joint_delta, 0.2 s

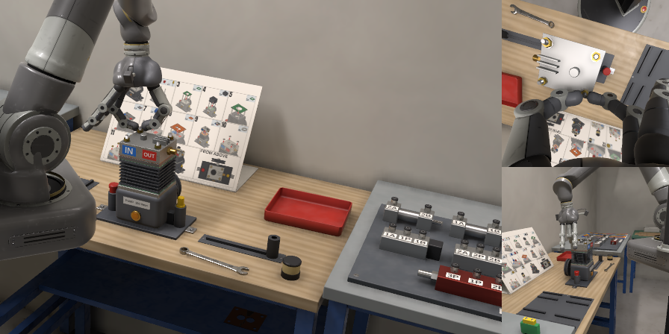R joints -10 24 46 111 -46 73 -96, 387 316 999, 1 -17 -99, -81 58 -11, 6, tips 0 -17 158, 30 121 160, 0 13 161, -30 121 160. Torso joints 747. Base. Camera -183 -1186 1596, 47 79 -39, 88 -47 9

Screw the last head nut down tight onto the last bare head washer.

R499500500500500500501498t500501498i500503497m500497498r500503497 B500500500
